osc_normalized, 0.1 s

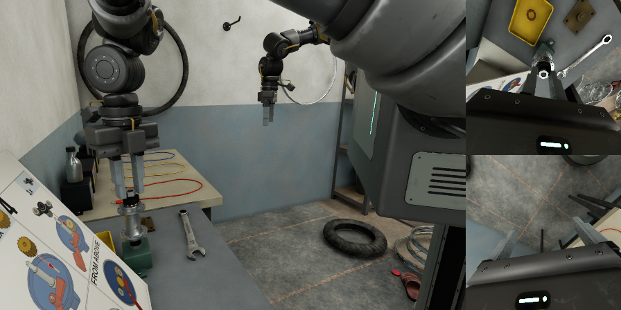R 396 -494 1008, 0 0 -100, 0 100 0, 110. L 541 176 960, -1 0 -100, -41 -91 0, 24. Camera 231 547 1146, 28 -92 -26, -96 -29 1

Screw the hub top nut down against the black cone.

[0.000, 0.000, 0.000, 0.000, 0.000, 0.000, -1.00, 0.002, -0.001, 0.002, 0.008, 0.004, 0.359, 0.57]
